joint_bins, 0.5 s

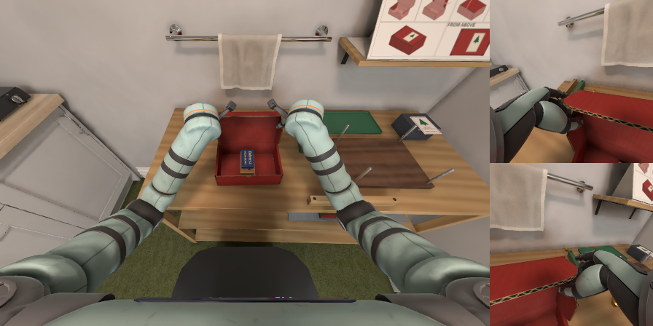R joints 39 16 -20 112 42 -123 128, 549 -126 192, 37 39 -84, 72 -70 -1, 31, tips 16 30 105, 19 104 97, 6 42 98. L joints 40 12 -24 112 40 -132 138, 535 98 192, 40 -36 -85, -66 -75 1, 26, tips 18 -35 104, 20 -102 98, 6 -45 101. Torso joints 286. Base. Head 0 50. Camera 112 0 584, 57 0 -82, 0 -100 0

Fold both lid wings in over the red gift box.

129 125 127 126 123 125 133 49 128 127 128 128 128 128 129 130 129 132 134 128 123 132 139 121 37 128 128 128 128 128 128 128 128 128 128 128 128 128 128 128
